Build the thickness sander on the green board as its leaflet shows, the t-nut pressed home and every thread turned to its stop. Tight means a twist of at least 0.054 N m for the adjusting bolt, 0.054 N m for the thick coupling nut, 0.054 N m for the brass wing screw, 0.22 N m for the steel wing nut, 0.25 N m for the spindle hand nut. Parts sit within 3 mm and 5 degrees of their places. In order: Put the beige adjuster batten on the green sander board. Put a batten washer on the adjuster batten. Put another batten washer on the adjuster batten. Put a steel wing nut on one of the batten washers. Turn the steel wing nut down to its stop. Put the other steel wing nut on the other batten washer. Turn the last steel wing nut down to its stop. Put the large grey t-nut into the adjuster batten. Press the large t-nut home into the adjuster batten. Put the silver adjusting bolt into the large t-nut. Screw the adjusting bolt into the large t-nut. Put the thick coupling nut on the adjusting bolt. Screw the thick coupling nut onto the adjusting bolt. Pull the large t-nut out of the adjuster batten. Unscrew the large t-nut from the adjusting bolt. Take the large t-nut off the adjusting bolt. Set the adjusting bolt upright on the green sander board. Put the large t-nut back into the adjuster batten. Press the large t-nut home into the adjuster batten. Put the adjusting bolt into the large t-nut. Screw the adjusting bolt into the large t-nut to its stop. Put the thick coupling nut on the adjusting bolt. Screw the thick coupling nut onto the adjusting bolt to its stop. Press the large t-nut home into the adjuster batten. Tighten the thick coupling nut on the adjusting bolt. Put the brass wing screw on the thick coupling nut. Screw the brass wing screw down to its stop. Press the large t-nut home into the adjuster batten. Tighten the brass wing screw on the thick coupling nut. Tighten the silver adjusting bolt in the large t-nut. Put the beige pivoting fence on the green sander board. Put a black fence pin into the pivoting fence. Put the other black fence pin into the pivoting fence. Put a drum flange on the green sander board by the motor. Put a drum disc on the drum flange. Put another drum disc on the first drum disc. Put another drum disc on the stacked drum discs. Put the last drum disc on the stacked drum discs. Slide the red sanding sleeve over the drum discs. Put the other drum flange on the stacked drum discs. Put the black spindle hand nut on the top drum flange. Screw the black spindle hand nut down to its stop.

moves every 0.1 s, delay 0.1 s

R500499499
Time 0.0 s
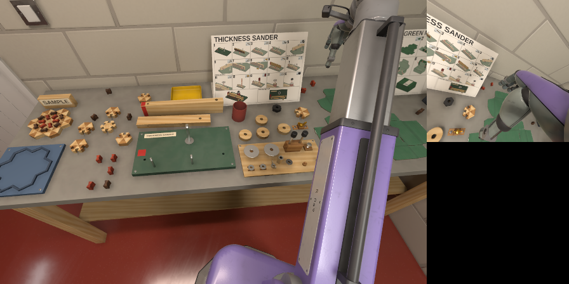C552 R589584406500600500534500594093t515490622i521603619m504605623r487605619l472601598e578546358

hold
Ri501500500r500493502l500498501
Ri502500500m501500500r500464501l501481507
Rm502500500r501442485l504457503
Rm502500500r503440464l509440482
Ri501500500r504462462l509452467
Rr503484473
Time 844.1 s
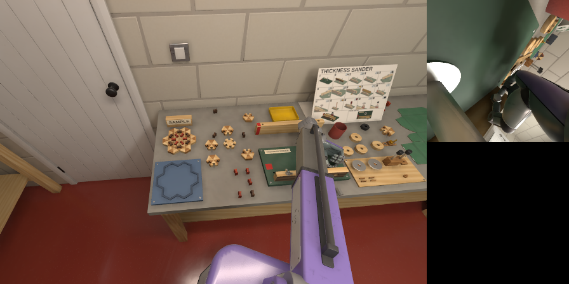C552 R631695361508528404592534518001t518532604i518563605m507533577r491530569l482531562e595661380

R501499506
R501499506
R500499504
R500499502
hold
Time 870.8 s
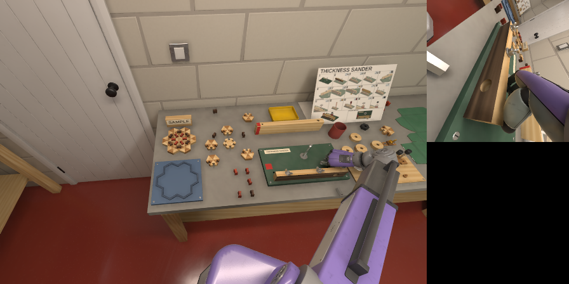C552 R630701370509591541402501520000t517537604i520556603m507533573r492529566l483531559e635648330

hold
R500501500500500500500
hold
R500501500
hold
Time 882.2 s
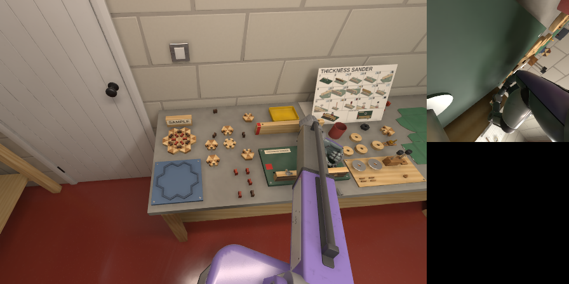C552 R631695363499518402592538506000t518532604i518562605m507533570r492528564l483531556e599665387

R499499496
hold
R500499498
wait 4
R501499499
hold
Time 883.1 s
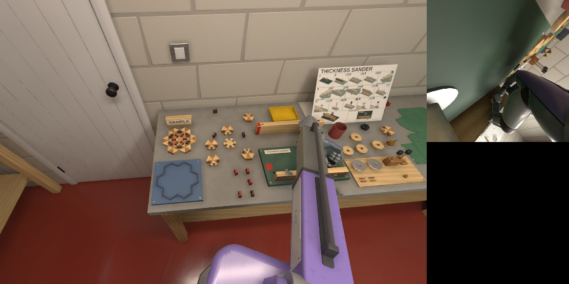C552 R631695361499517401592538506000t518532604i518562605m507533570r492528564l483531556e598665386

R501499497
R501499496
R501499495
R501499496
hold
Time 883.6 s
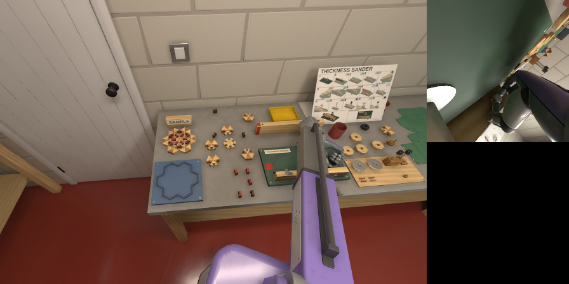C552 R631695360499517401592538506000t518532604i518562605m507533570r492528564l483531556e599665385

R500499498
hold
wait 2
R500500497
hold
R500500496
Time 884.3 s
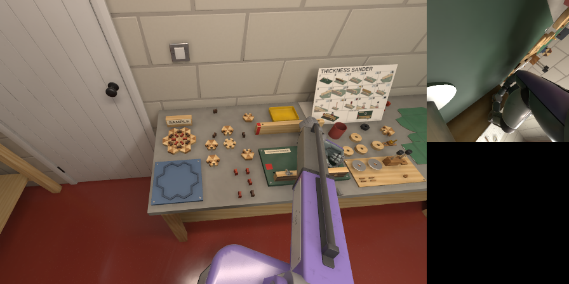C552 R631695360499517401592538506000t518532604i518562604m507533570r492528564l483531556e599665384

R500499495t498503498
R500499494
R501499493
hold
Rt501503498
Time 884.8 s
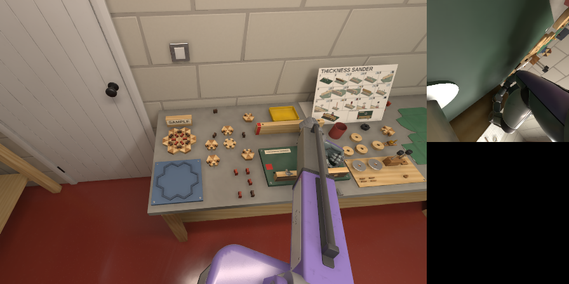C552 R631695359500517401592538506000t517533604i518562604m507533570r492528564l483531556e598665384

hold
hold
hold
R500499496
R500499497
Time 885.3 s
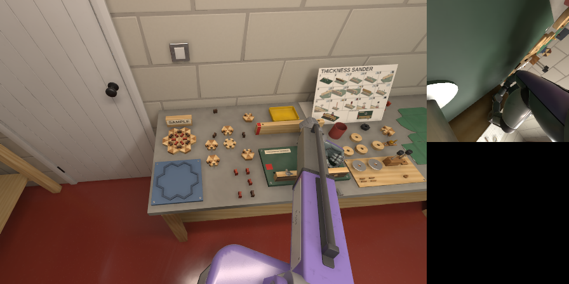C552 R631695359500517401592538506000t518532604i518562604m507533570r492528564l483531556e598665383

R500500498
R500500499
R499500499
hold
hold
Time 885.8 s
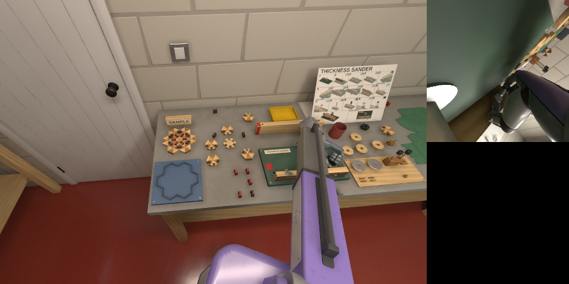C552 R631695360499517401592538506000t518533604i518562604m507533570r492528564l483531556e598665385

hold
hold
hold
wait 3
R500499500
R499498500
